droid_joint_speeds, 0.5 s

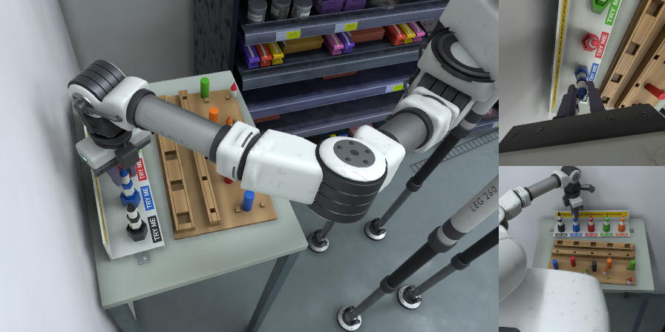R joints -35 104 96 80 75 87 17, 828 -55 116, -1 0 -100, -87 -49 0, 22. Torso joints 635. Base. Camera 787 392 776, -25 -52 -82, -95 28 11

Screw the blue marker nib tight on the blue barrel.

[0.00, -0.03, -0.03, 0.00, 0.03, 0.03, 0.40, 0.93, 0.000, 0.000, 0.000, 0.000]
